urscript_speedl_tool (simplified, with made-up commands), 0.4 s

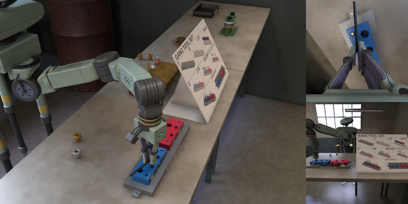R -13 674 681, 1 100 0, -70 1 71, 3. Base. Camera 767, -1 56 83, 100 1 0

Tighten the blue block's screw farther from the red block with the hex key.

speedl(in_tool([-0.003, 0.006, 0.000, 0.02, 0.02, 2.17]), a=5)
rq_move(255)
set_base([0.000, 0.000, 0.000])
